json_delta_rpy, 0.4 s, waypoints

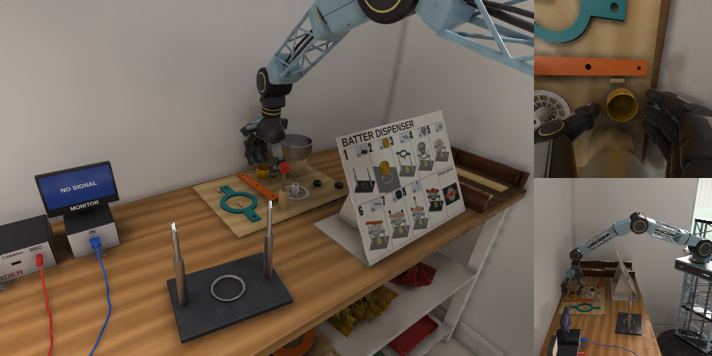R 819 -492 54, 11 -7 -99, 81 -58 13, 69, tips 0 -48 176, 30 45 178, 0 45 178, -30 45 178. Camera 465 406 520, 32 -82 -47, -93 -37 2

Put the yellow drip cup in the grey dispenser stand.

{"arm": {"position": {"x": 1.0, "y": -0.7, "z": -13.6}, "rotation": {"roll": -0.1, "pitch": -0.2, "yaw": 0.0}, "thumb": {"thumb_x": 0.0, "thumb_y": 0.3, "thumb_z": 0.0}, "index": {"index_x": 0.0, "index_y": 0.4, "index_z": 0.0}, "middle": {"middle_x": 0.0, "middle_y": 0.4, "middle_z": 0.0}, "ring": {"ring_x": 0.0, "ring_y": 0.4, "ring_z": 0.0}}}
